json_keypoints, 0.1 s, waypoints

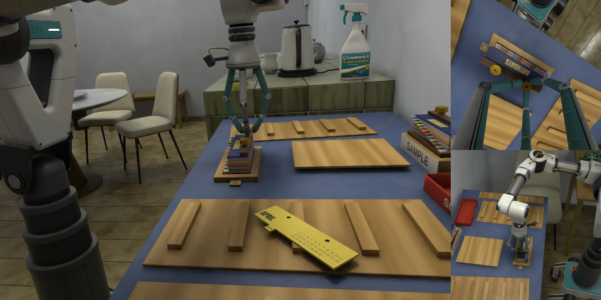R 448 194 879, 0 0 -100, -12 99 0, 18, tips 0 -14 199, 15 8 200, -13 8 200. Camera 606 -539 1084, -27 91 -32, 96 26 -8
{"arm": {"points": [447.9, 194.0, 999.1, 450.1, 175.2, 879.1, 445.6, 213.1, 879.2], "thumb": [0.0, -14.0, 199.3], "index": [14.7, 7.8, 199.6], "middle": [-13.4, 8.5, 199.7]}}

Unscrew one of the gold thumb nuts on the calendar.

{"arm": {"points": [448.2, 194.7, 999.2, 453.4, 184.6, 879.2, 442.5, 205.1, 879.3], "thumb": [0.0, -7.6, 197.2], "index": [4.5, 2.9, 196.0], "middle": [-4.9, 3.3, 196.4]}}
